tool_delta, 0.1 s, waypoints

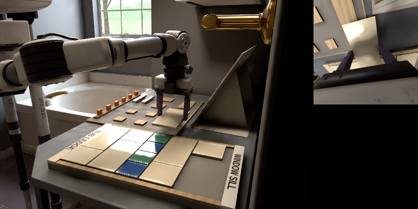R 50 266 739, -3 100 2, 92 3 -39, 76. Base. Camera 339, 0 30 95, 100 0 0

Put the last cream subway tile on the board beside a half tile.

R471512500497500501490 B500500500
